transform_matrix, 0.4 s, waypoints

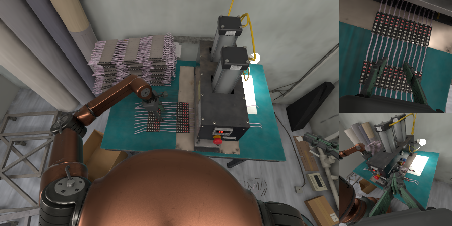R 305 -476 1136, 67 56 -50, 64 -77 0, 0. L 518 78 824, 0 -32 -95, -100 0 0, 57. Camera 84 3 1693, 46 3 -89, 7 -100 0
right matrix: 0.383 0.641 0.666 0.305 0.319 -0.768 0.556 -0.476 0.867 0.000 -0.498 1.136; gripper: 0.000
left matrix: 0.003 -1.000 0.002 0.518 -0.948 -0.004 -0.318 0.078 0.318 -0.001 -0.948 0.824; gripper: 0.057

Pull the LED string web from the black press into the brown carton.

right matrix: 0.383 0.640 0.666 0.306 0.320 -0.768 0.555 -0.476 0.867 0.000 -0.499 1.136
left matrix: 0.002 -1.000 0.002 0.518 -0.952 -0.002 -0.307 0.098 0.307 -0.001 -0.952 0.818
